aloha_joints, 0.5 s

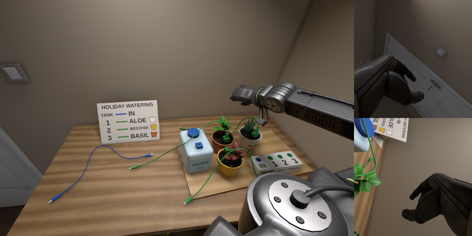R joints 84 129 -90 116 63 -23 -19, 323 -643 274, 31 -65 -69, 95 24 19, 14, tips 13 21 105, 13 58 106, 5 37 62, -9 34 55, -18 32 50. L joints -1 19 -1 132 10 -35 3, 531 210 252, 85 -4 -53, -52 20 -83, 14, tips 13 -21 105, 13 -58 105, 6 -37 62, -8 -33 55, -18 -34 49. Torso joints 798. Base. Head -46 37. Camera 111 -64 622, 55 -57 -61, -72 -70 0
[-0.011, 0.329, -0.014, 2.303, 0.177, -0.606, 0.045, 0.18, 0.013, -0.021, 0.105, 0.013, -0.058, 0.105, 0.006, -0.037, 0.062, -0.008, -0.033, 0.055, -0.018, -0.034, 0.049, 1.467, 2.252, -1.568, 2.029, 1.103, -0.403, -0.336, 0.17, 0.013, 0.021, 0.105, 0.013, 0.058, 0.106, 0.005, 0.037, 0.062, -0.009, 0.034, 0.055, -0.018, 0.032, 0.050, 0.798, 0.000, 0.000, 0.000, -0.802, 0.652]

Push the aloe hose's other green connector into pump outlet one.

[-0.011, 0.329, -0.013, 2.302, 0.178, -0.605, 0.045, 0.18, 0.013, -0.021, 0.105, 0.013, -0.059, 0.106, 0.006, -0.037, 0.061, -0.008, -0.033, 0.055, -0.018, -0.034, 0.049, 1.529, 1.911, -1.484, 1.862, 1.070, -0.767, 0.132, 0.17, 0.013, 0.021, 0.105, 0.013, 0.058, 0.106, 0.005, 0.037, 0.062, -0.009, 0.034, 0.055, -0.018, 0.032, 0.049, 0.798, 0.000, 0.000, 0.000, -0.801, 0.652]
